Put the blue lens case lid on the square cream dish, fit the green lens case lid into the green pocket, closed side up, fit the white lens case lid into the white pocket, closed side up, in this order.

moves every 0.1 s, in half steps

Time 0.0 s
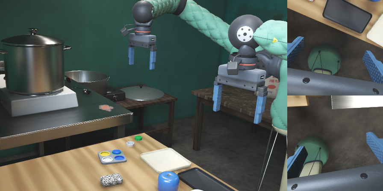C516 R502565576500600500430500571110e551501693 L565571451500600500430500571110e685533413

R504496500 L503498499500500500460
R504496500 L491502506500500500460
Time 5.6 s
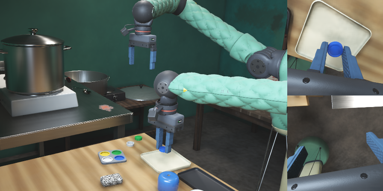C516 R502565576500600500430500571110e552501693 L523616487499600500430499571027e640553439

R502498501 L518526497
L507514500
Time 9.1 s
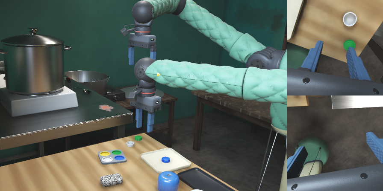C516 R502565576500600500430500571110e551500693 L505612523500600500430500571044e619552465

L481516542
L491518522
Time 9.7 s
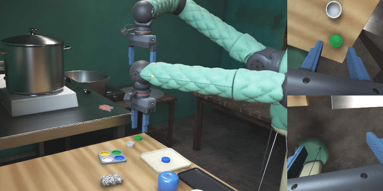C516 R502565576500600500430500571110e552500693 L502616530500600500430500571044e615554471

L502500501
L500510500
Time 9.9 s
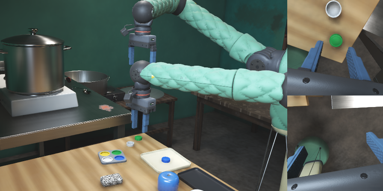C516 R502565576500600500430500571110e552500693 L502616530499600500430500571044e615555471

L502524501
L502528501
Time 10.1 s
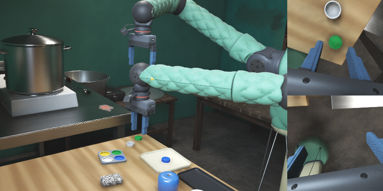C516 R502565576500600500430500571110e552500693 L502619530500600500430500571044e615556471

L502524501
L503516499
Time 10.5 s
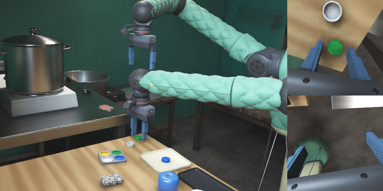C516 R502565576500600500430500571110e552500693 L502624530500600500430500571044e615559471

hold
hold
L502496501500500500480
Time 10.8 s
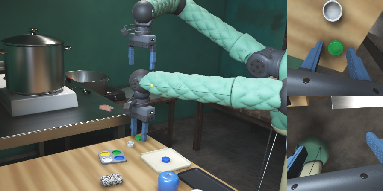C516 R502565576500600500430500571110e552500693 L502624530499600500430500571044e615560471

hold
hold
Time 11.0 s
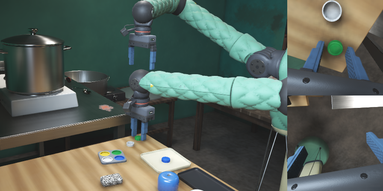C516 R502565576500600500430500571110e552500693 L502624530500600500430500571030e615560471

hold
hold
hold
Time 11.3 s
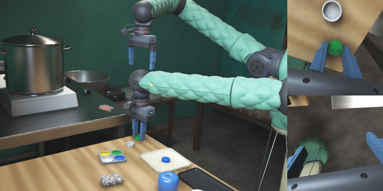C516 R502565576500600500430500571110e552500693 L502624530500600500430500571028e615560471

L503484499500500500495
L502470497e488490519
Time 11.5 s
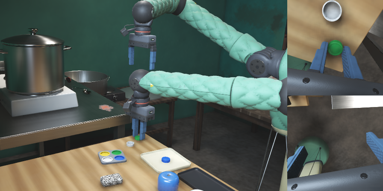C516 R502565576500600500430500571110e552500693 L502623530500600500430500571027e615559471

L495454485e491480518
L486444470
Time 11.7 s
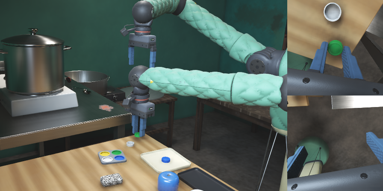C516 R502565576500600500430500571110e552500693 L501619529500600500430500571027e615556471

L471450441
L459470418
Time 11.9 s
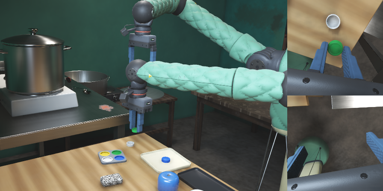C516 R502565576500600500430500571110e552500693 L497613523500600500430500571027e615554472

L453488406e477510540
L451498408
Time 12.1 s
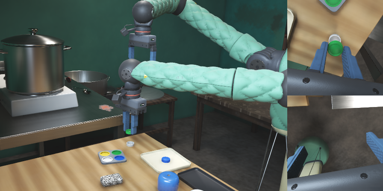C516 R502565576500600500430500571110e552500693 L492612513500600501430500571027e613554474

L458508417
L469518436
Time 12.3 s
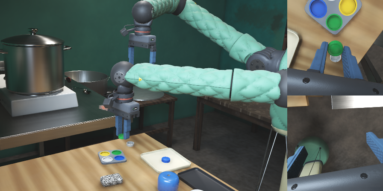C516 R502565576500600500430500571110e552500693 L486613504500600501430500571027e612556477

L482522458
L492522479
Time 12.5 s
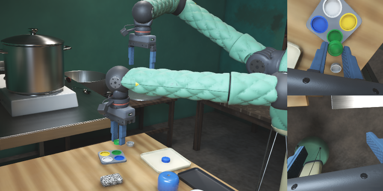C516 R502565576500600500430500571110e552500693 L484616499500600501430500571027e610558480

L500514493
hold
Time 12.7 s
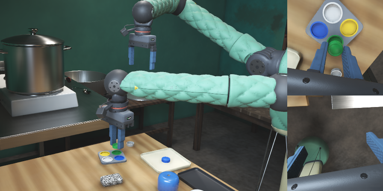C516 R502565576500600500430500571110e552500693 L483618498500600500430500571027e610559480

hold
hold
hold
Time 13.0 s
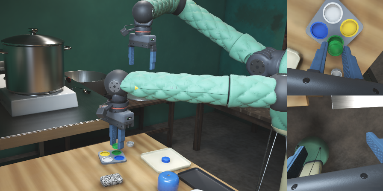C516 R502565576500600500430500571110e552500693 L483618497500600500430500571027e610559480

L504506500
L506514501
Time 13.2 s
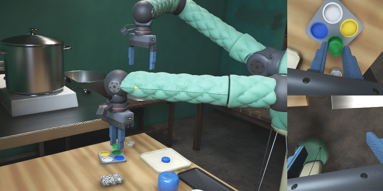C516 R502565576500600500430500571110e552500693 L483619498500600500430500571027e610559480

L506514501
L504510500
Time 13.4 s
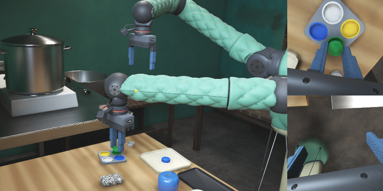C516 R502565576500600500430500571110e552500693 L483621498500600500430500571027e610561480

L504506500
L504502500
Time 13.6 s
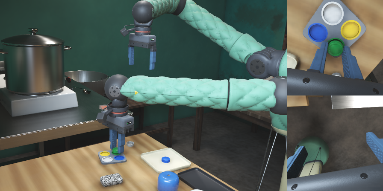C516 R502565576500600500430500571110e552500693 L483622498500600500430500571027e610561480

L504500500
L504502500
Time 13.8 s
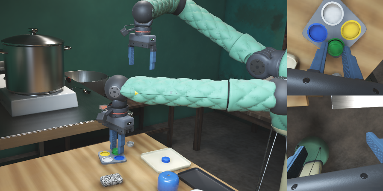C516 R502565576500600500430500571110e552500693 L483622498500600500430500571027e610562480

L504502500
L504502500
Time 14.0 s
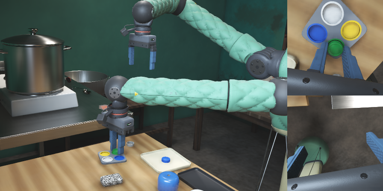C516 R502565576500600500430500571110e552500693 L483623498500600500430500571027e610562480

hold
hold
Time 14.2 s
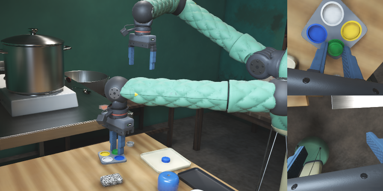C516 R502565576500600500430500571110e552500693 L483623498500600500430500571027e610562480

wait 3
L506496499
hold
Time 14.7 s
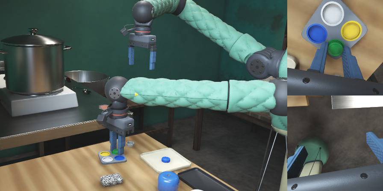C516 R502565576500600500430500571110e552500693 L483623498500600500430500571027e610562480

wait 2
L504496500500500500510
hold
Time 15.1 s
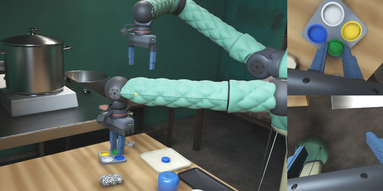C516 R502565576500600500430500571110e552500693 L483623498500600500430500571027e610562480

hold
hold
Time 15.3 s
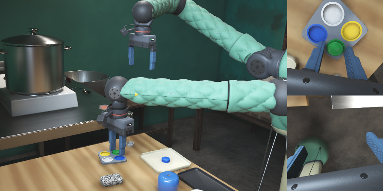C516 R502565576500600500430500571110e552500693 L483623498500600500430500571037e610562480

hold
hold
R501508484499500502460e490500489 L504486500500500500507e486498534
